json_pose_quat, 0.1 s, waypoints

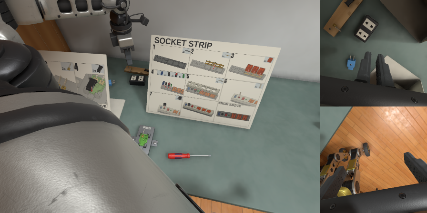R 270 -353 1141, 0 0 -100, 0 -100 0, 110. L 362 510 961, 3 1 -100, -45 -89 -2, 11. Base. Head 46 53. Camera 92 53 1330, 42 43 -80, 72 -70 0
{"right": {"position": [0.270, -0.353, 1.141], "rotation": [0.000, -1.000, 0.000, 0.000], "gripper": 0.110}, "left": {"position": [0.362, 0.510, 0.961], "rotation": [0.008, -0.973, 0.231, -0.012], "gripper": 0.011}, "base": [0.000, 0.000, 0.000], "head": [0.798, 0.920]}

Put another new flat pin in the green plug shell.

{"left": {"position": [0.380, 0.569, 0.913], "rotation": [0.002, -1.000, -0.018, -0.005]}, "head": [0.790, 0.912]}
